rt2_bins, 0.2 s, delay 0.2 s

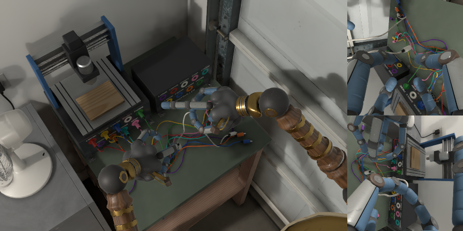R 686 -239 1166, 65 50 -57, 74 -59 33, 0, tips 0 -6 164, 126 0 173, 0 9 164, -115 0 177. L 698 -124 1022, 25 -72 -65, -82 20 -54, 61, tips 0 41 179, 41 0 179, 0 -40 178, -40 0 178. Base. Camera 157 167 2301, 42 -27 -87, -58 -81 -3

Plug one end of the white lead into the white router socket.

0 128 128 128 128 128 128 255 128 128 128 128 128 128 128 128 128 128 128 128 128 128 128 128 128 128 175 128 128 128 128 128 128 128 128 128 128 128 128 128 128 128
